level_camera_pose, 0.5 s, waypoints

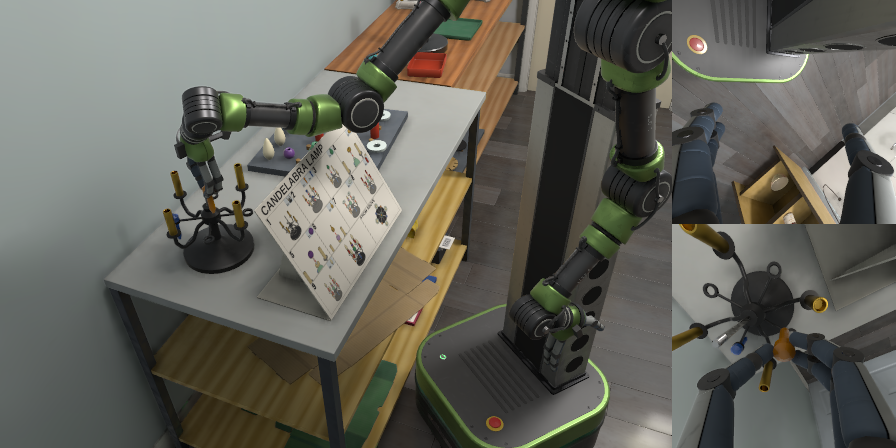R -352 791 1153, 0 100 2, 65 1 -76, 16, tips 0 -18 145, 12 14 147, -12 14 147. L 488 1199 985, 36 92 17, 83 -39 39, 126, tips 0 75 145, 12 -74 147, -12 -74 147. Base. Camera 1810, -5 62 78, 100 7 0
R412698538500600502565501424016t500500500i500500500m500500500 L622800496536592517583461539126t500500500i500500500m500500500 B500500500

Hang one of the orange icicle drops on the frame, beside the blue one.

R408708531500600501568501427001t500508497i500492497m500492497 L622800496536592516583461539126
